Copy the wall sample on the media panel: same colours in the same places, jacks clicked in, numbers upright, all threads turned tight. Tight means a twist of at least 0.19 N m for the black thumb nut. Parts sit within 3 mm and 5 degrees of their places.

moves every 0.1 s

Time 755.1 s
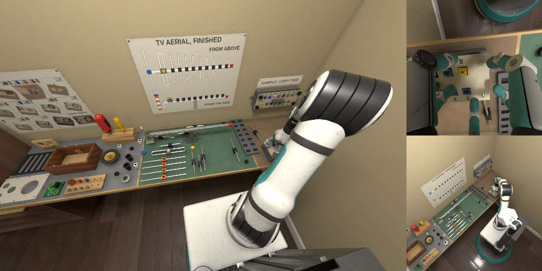C550 R607667363500600500435500576076t500448647i541487647m524533647r474536647l461487647e561540299

R482501494500489500500t500511500i488503500m493490500r507490500l512504500
R482502493500489500500t500512499i488503499m493490499r507490499l512504499
R482502493500490500500t500511499i488503499m496495499r507490499l506502499
R482501493500490500500t500511500i494502500m496495500r504495500l506502500
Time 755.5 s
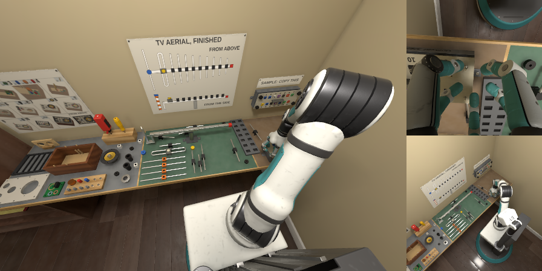C550 R599668360500600500424500565048t500462646i528491647m517523647r482524647l474491647e558538296

R482502493500489500500t500511500i495502500r503496500
R482502493500489501500t500511500m498497500r502497500l503501500
R482502493500489501500t500504498i491503496m495493496r506492496l508503496
R483502493500489500500t500514492i476508486m485479486r515479486l524508486
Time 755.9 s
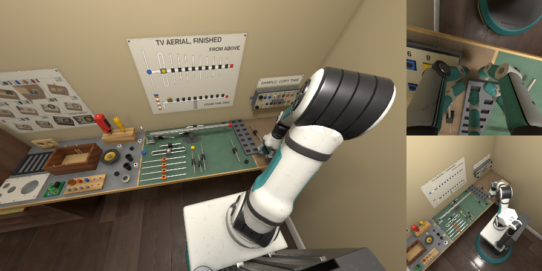C550 R592669357500600500414500551033t500474646i522493646m514519646r486519646l478493646e554536294

R482502493500489500500t500501500i501500500m501500500r500500501l499500500
R482502493500489500500t500502500i498501499m499498499r501498499l502500499
R482501494500489500500t500509497i490504494m494491494r507491494l510504494
R482502494500489500500t500497503i508498504m504506504r495506503l493498504
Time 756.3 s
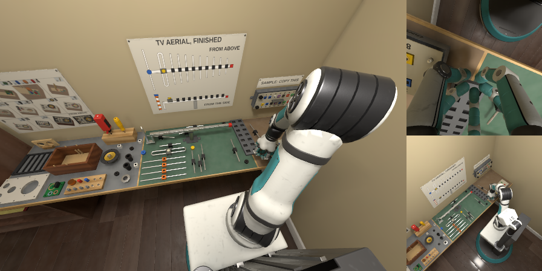C550 R585670355500600500407500538020t500478644i515495643m510513643r491513643l485495643e551535291

R483502494500489501500t500497502i505498503m503504503r497504503l495499503
R484503494500490501500t500493504i513497506m507510505r492510505l487497506
R484503495500490500500r496506503
R485505496500492500500t500499501m503504502
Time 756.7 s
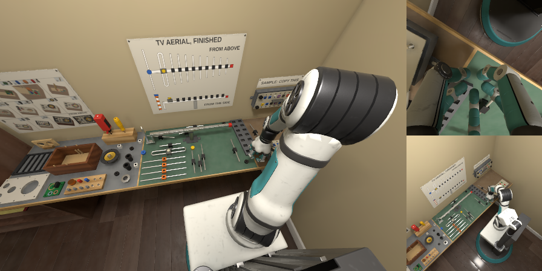C550 R577671353500600500403500523027t500477646i519494645m512516645r488516645l480494645e549534290

R487506497500495500500
R488507498500497500500
R489507499
R490507499
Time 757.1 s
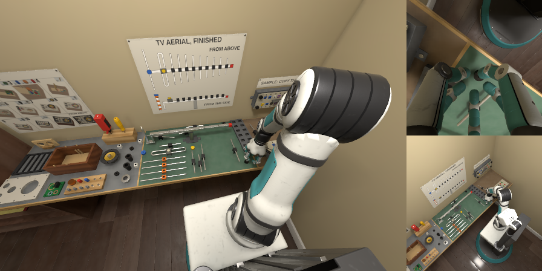C550 R571674352500600499401500515032t500476646i522493646m514519647r486519647l477493646e548534291

R492507499
R493507500
R494506500
R495505500
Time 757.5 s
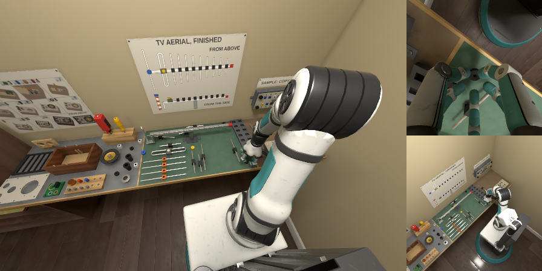C550 R567678352500600499401500515032t500476646i522493646m514519647r486519647l477493646e547535293

R496504500
hold
hold
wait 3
R501500500
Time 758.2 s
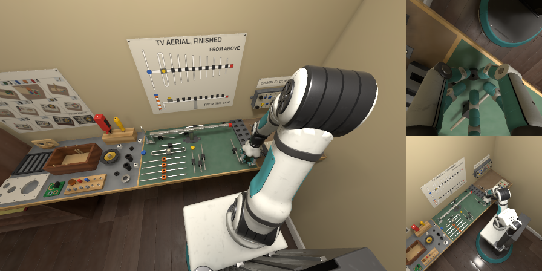C550 R566679352500600499401500515032t500476646i522493646m514519647r486519647l477493646e547535294

hold
hold
hold
R501507500
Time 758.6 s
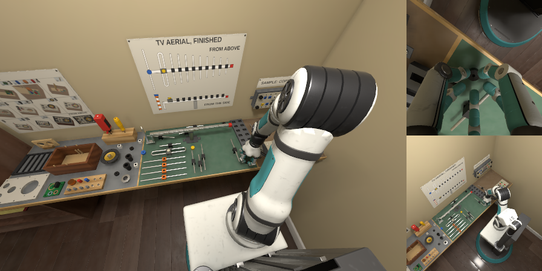C550 R567679352500600500401500515032t500476646i522493646m514519647r486519647l477493646e548535294

R502515500501500501500
R502518500
R501515499t500502500i499500500m499498500r501498500l501500500
R500509499t500505500i496501500m497496500r503496500l504501500
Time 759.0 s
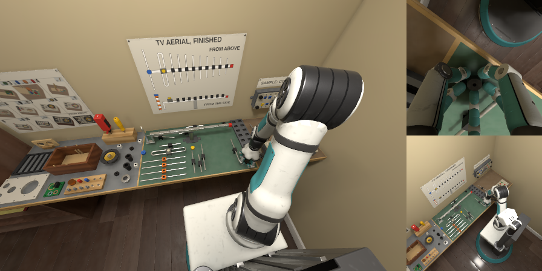C550 R567686352499600500401499515030t500477646i522493646m514519647r487519647l478493646e550538300

Rr503495500
Rt500505500i496501500m496496500r503495500l505501500
Rt500504500i495502500m496496499r503496499l505501500
Rt500503499i495502498m496495497r505494497l505502498
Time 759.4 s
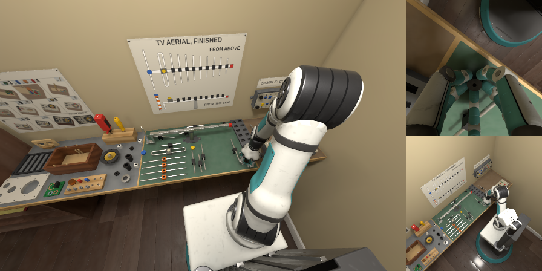C550 R567686353499600501401499515023t500482647i518494647m512516647r488516648l482494647e550538300

Rt500510494i486505491m490487490r510486490l514505491
Rt500516490i477507484m485480484r516478483l522507485
R501500498t500517489i477508483m485480483r516478482l523507484
R500492498i478509485m485480484
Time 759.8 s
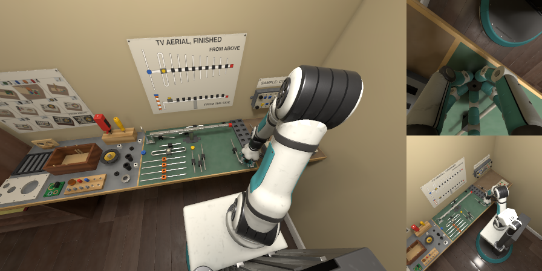C550 R567687352499600500401499515019t500483645i516494645m511514646r489514646l484495645e550538300

R502481499r516480484
R508470499
R518464499
R533469503500498500500
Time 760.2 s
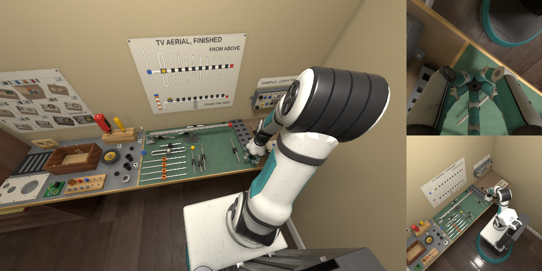C550 R573673353499600501401499515019t500484645i516494645m511514646r489514646l484495645e548534291

R546478509499495500500
R554486516499494500500
R556491520500493499500
R556494521500492499500i479510485l523505485
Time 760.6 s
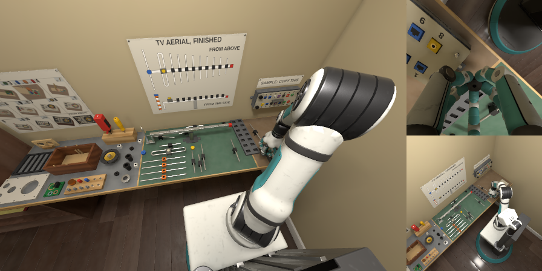C550 R595668359499600500400499505019t500484645i516494645m511514646r489514646l484495645e555536294

R556494521500491499500
R556494521500491500500
R555494521500492500500
R555494521501492499500
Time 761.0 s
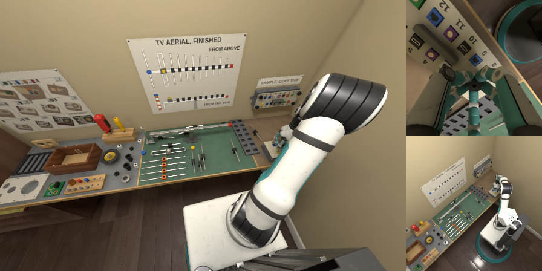C550 R620666369499600500400499492019t500484645i516494645m511514646r489514646l484495645e567543303

R556493521501492499500
R556493520500492499500r517480484l523505485
R555494520500492499500
R555493521501492499500
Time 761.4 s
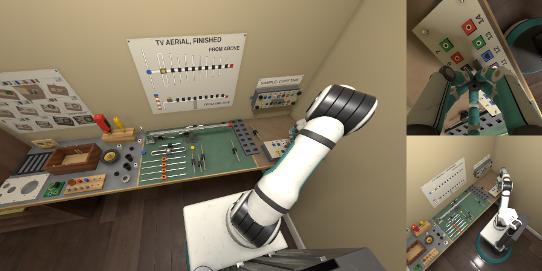C550 R641663377499600499402499481019t500484645i516494645m511514646r489514646l484495645e580554311

R554493521501492499500
R550497519501494499500
R543501517500496499500
R531503513500498499500
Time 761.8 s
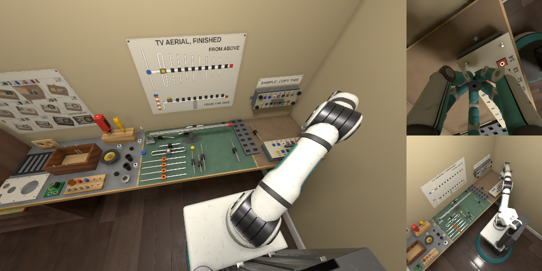C550 R665663386499600499404499472019t500484645i516494645m511514646r489514646l484495645e592571318

R519504508i479510485r518481483
R508502503
hold
hold
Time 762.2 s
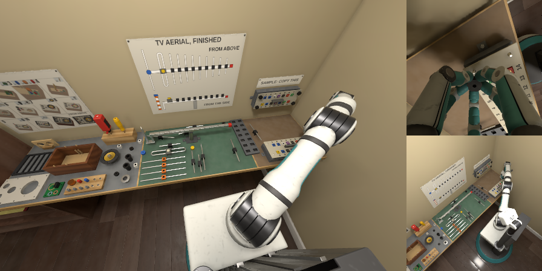C550 R668664387500600499404499472019t500484645i516494645m511514646r489514646l484495645e596578320

hold
R500499500
R500501500501500501500
R499505500502500502500
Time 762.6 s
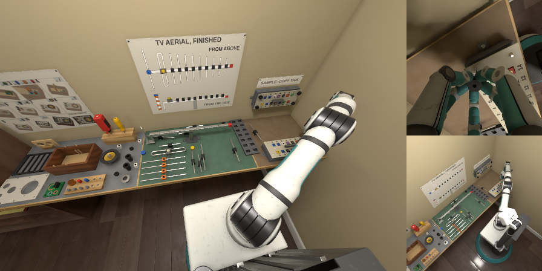C550 R668665388499600500404499472019t500484645i516494645m511514646r489514646l484495645e596578320

R499509499
R499512499501500501500
R499512499i479511485l523504484
R499508499
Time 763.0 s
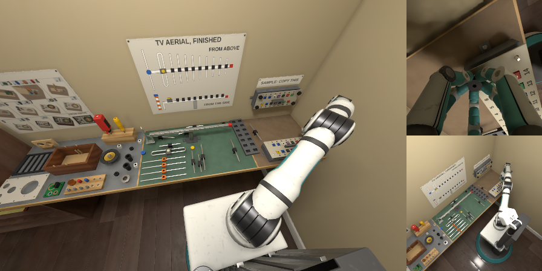C550 R668670388497600501404498472019t500484645i516494645m511514646r489514646l484495645e597580321

R499505498
R499503499
R500503499
R500505499
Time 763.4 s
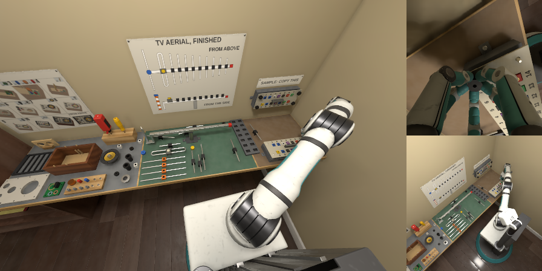C550 R668672388497600502404498472019t500484645i516494645m511514646r489514646l484495645e597581321

R499505499i479511485l522504485
R499501499
hold
hold
R499500500500522500500t500514492i480511487m486482486r517482485l521503487
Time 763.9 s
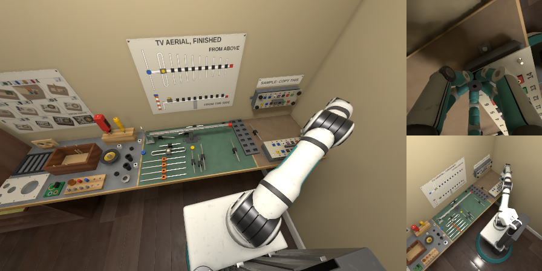C550 R668673388497600501404498472019t500484645i516495645m511514646r489514646l484495645e597581321

R500500500500544500500t500513492i482510488m487483487r517484486l519503488
R500500499500552500500r516484487l519502489
R500500499500552500500t500512493i483510488m487484488r515484487l518502490
R500500499500552500500
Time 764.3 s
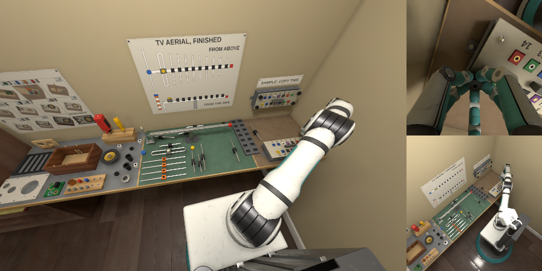C550 R668673388499600502408498540019t500484645i517494645m511514646r490515646l484495645e597580321

R500500500500552499500
R500500500500552499500
R500500500501552499500i483511489r514484488l517501491
R500500500501552500500
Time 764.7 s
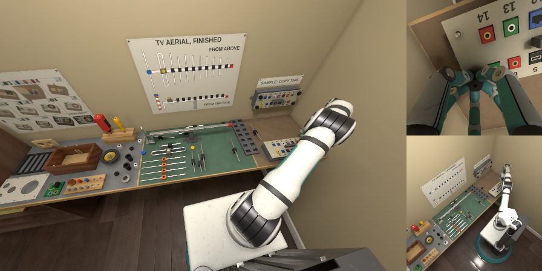C550 R668673388501600502462498593019t500484645i517494645m512514646r490515646l484495645e596579321

R500500500500551500500
R500500500500551500500
R500500500500552499500
R500500499500552499500
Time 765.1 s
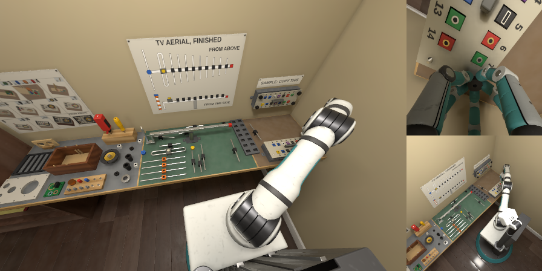C550 R668673388502600501527498596019t500483645i517494645m512514646r490515646l484495645e596579321

R501500499500552500500
R501501499500552500500
R501500499500552499500
R500500499500551499500
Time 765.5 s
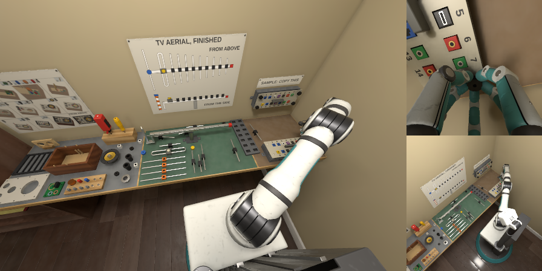C550 R668673388502600499587498550019t500483645i517494645m511514646r490514646l484494645e596579321

R500501499500551500500
R501501499500553500500
R501500499500554500500
R500500499500554499500
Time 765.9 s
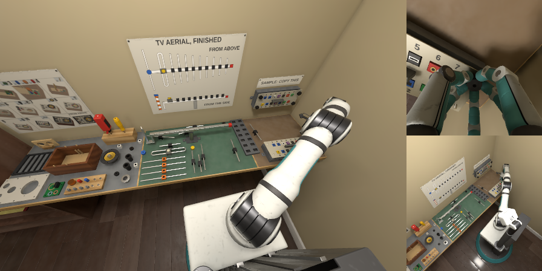C550 R668673388501600498594499466019t500483645i517494645m511514646r489514646l484494645e597581322

R500501499500554499500
R500501499500554500500
R500500498500554500500
R500500498500554500500t500509495i488507492m491489492r511489492l512502493
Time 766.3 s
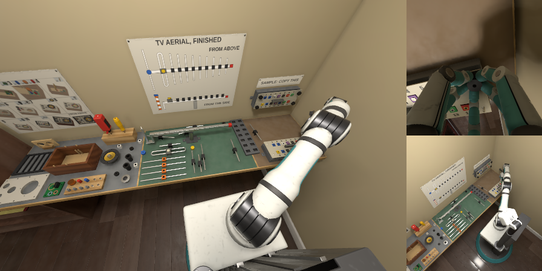C550 R668673388499600498550498414019t500483645i517494645m511514646r489514646l484494645e597582322

R500501499500554500500t500503499i496502498m497497498r503497498l504501498
R500500499500549500500t500499500i501500500m501500500r500501500l500499500
R500499498501515499500l500499500
R500499498501475498500t500499500i501500500m500501500r500500499l500499500
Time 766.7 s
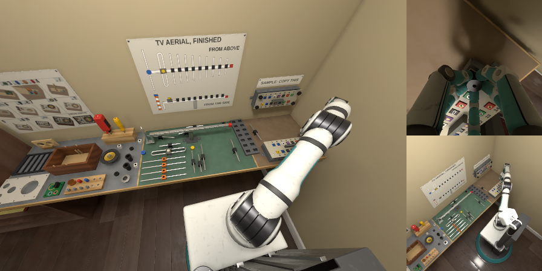C550 R668673388498600499486499401023t500482646i518494646m512515646r488516647l482494646e597582322

R500498498501453499500t500499500i501500500m500501500l500499500
R500498499501448500500t500497499i503499500m502503499r499502499l498500499
R500498498501449500500t500492500i507498501m505506500r496507500l492499500
R499498498500449500500t500488500i511497500m507509500r493511500l487498499
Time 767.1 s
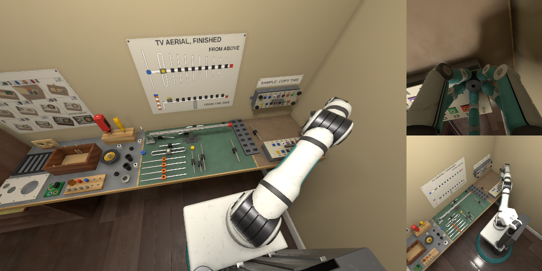C550 R668673388500600500556500417028t500478645i521493646m513518645r487518646l479492646e597581321

R499498499500448500500t500487501i513496501m507510501r493511501l484496500
R499499500500448500500t500488501i513496501m507510501r493510501l487496501
R499499499500449500500t500491501i510497501m506509501r494507501l491497501
R499499499500449500500m504506500r496505500
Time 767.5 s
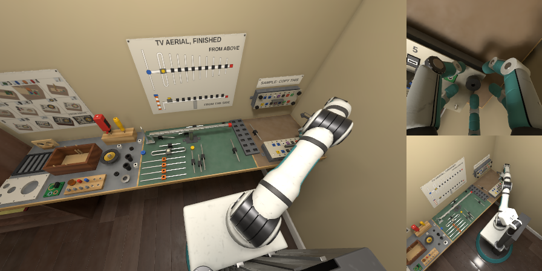C550 R668673388500600499595500470055t500464646i533489647m521528647r479529647l465489646e597581321

R499499499501449500500i503499500
R499499499500449500500
R499498498500448500500
R501499492499447500500
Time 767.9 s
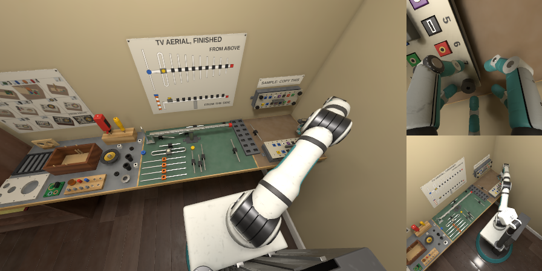C550 R667673389500600500590500544063t500461647i538488647m524532646r476532647l462488647e596580321

R505499487499447499500t500498500
R505499491500447500500
R501499501500447500500t500498500
R501500503500448500500
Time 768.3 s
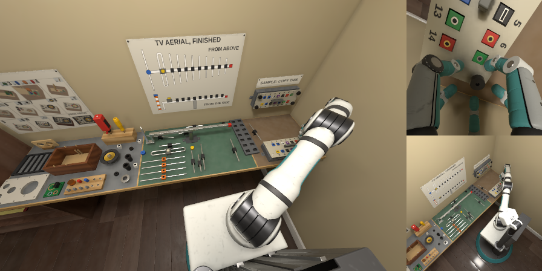C550 R668673388500600500524500597064t500460647i538488647m524532646r476533647l462488647e597581322

R502499503500448499500t500500501
R502499502500447499500t500501500
R502499502500446500500i497492500
R500500502500446500500i498494500
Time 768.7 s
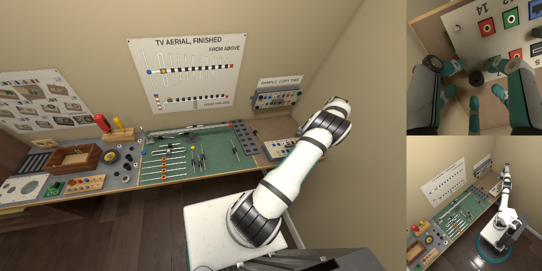C550 R669673389500600500457500590064t500460647i539492646m524532646r476533647l462488647e598583322

R497500505500446499500i499496500
R494499505500446499500i500499500
R493498504500448500500
R495498501500466500500i501501500
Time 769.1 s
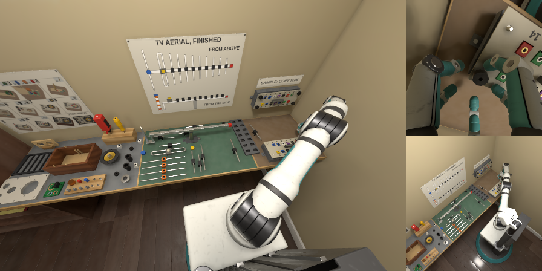C550 R668673392500600500405500531064t500460647i537487646m524532646r476533647l462488647e597584323

hold
R499499499
R499499499500500500500
hold
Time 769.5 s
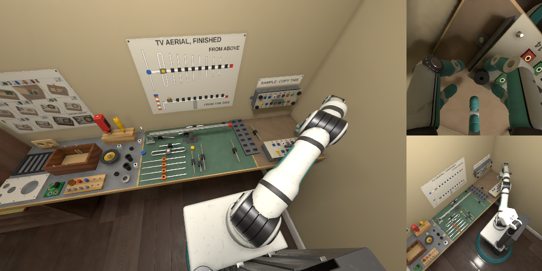C550 R667673392500600500401500511064t500460647i538488646m524532646r476533647l462488647e596584323

R499498499
R494498503
R488498507
R487498509
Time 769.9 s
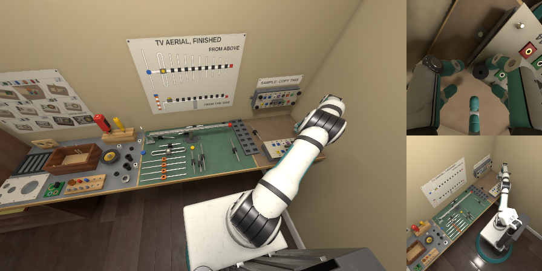C550 R664673394500600500401500511064t500460647i542487647m524532646r476533647l462488647e595583324

R490498511i497501500
R495499514i494502499
R500499516i491502498
R505499515i488500498
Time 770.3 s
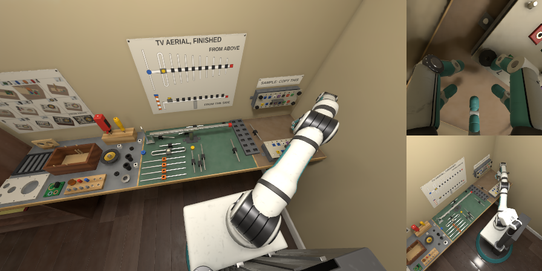C550 R663673400500600499401500511064t500460647i543492647m524532646r476533647l462488647e595587327

R509498511i489499498
R512498504i491497499
R513500496i496495499
R511500490i500494501
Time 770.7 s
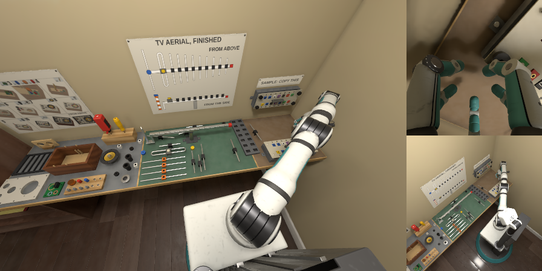C550 R667673402500600500401500511064t500460647i531493644m524532646r476533647l462488647e597596329

R509500485i504493502
R505500483i507494503
R500500484i510496503
R494500487i511497503
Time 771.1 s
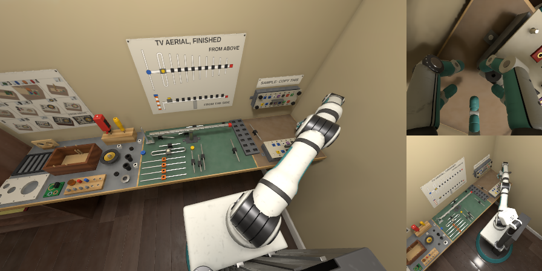C550 R669673396500600500401500511064t500461647i534483646m524532646r476533647l462488647e598591326

R490499490i509498502
R487498494i506500501
R486499499
R488499505i501503500
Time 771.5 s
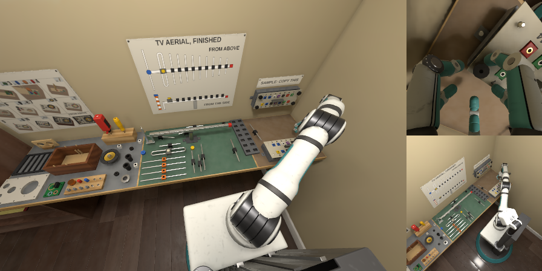C550 R664673394500600500401500511064t500461647i543480648m524532646r476533647l462488647e595583324

R491499509i498505499
R495499513i495507499
R499499516501500500500i491508498
R504499516i487506498
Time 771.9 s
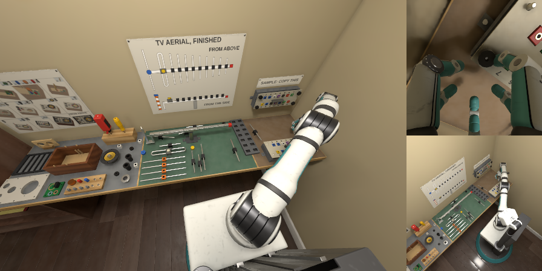C550 R663673400500600500401500511064t500461647i550491648m524532646r476533647l462488647e595586327

R509499513i483504497
R512499504i486501498
R514499497i490498499
R512499490i496497500
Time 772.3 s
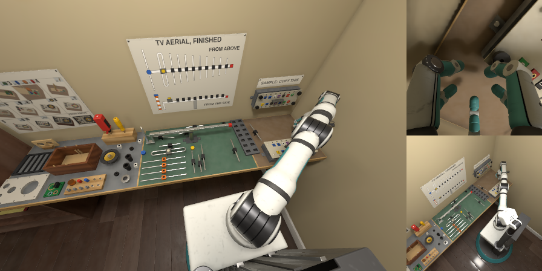C550 R667673401500600500401500511064t500461647i530496644m524532646r476533647l462488647e597595329

R509500485i501494501
R505500483i506492502
R501501483i510490504
R495501485i515492505
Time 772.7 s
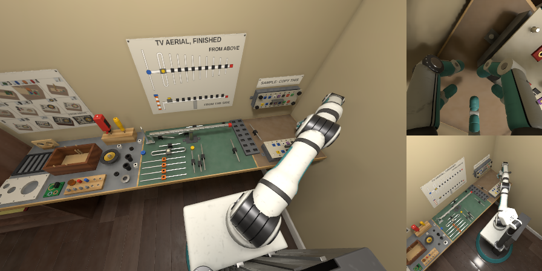C550 R669673396500600500401500511064t500461647i525486643m524532646r476533647l462488647e598590326

R490501488i518494505
R487501494i516497504
R486499499i511501502
R487499504i506502501
